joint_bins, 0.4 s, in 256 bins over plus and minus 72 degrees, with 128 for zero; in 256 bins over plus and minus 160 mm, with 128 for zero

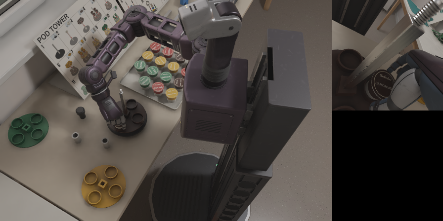R joints 80 37 -96 106 116 -69 -77, 358 -36 70, -3 0 -100, -74 67 2, 40, tips 12 3 104, 13 75 105, 5 36 58, -9 34 51, -18 33 46. Torso joints 595. Base. Camera 85 497 999, 10 -55 -83, -99 -17 0

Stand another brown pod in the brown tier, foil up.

135 132 134 128 134 124 135 126 128 128 128 128 127 128 128 128 129 128 128 130 128 128 128 128 128 128 128
